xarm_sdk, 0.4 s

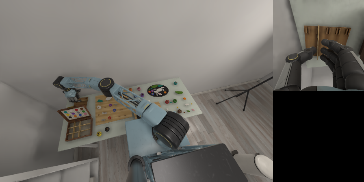R 612 740 83, -5 1 -100, -99 9 5, 12, tips 0 -18 176, 30 17 178, 0 17 178, -30 17 179. Base. Head -12 57. Camera 9 190 988, 53 -11 -84, -20 -98 0
arm.set_servo_cartesian([612.1, 739.9, 83.0, 176.9, 0.1, -95.3])
arm.set_gripper_position(66)
arm.move_thumb(0.0, -18.5, 175.6)
arm.move_index(30.3, 17.3, 177.9)
arm.move_middle(0.0, 16.7, 177.8)
arm.move_ring(-30.3, 17.5, 178.6)
base.move(0.0, 0.0, 0.0)
head.move(-11.7, 57.2)

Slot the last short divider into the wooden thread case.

arm.set_servo_cartesian([612.6, 741.2, 64.6, 177.1, 0.1, -95.3])
arm.set_gripper_position(71)
arm.move_thumb(0.0, -18.9, 175.7)
arm.move_index(30.3, 18.3, 178.3)
arm.move_middle(0.0, 17.1, 178.6)
arm.move_ring(-30.3, 17.7, 178.0)
